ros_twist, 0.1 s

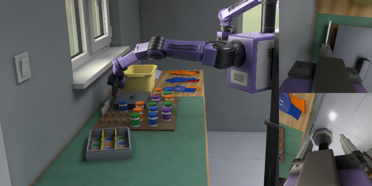R 513 -151 241, 0 0 -100, 0 -100 0, 94. L 680 519 51, 45 4 -89, -56 -77 -31, 3. Base. Camera -1109 1235 604, 86 -42 -28, -45 -89 -5

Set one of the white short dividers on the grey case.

right_twist: {linear: {x: 0.000, y: 0.000, z: 0.000}, angular: {x: 0.00, y: 0.00, z: 0.00}}
right_gripper: {position: 0.094}
left_twist: {linear: {x: -0.007, y: -0.012, z: 0.037}, angular: {x: 0.00, y: 0.00, z: 0.00}}
left_gripper: {position: 0.000}
cmd_vel: {linear: {x: 0.000, y: 0.000}, angular: {z: 0.00}}
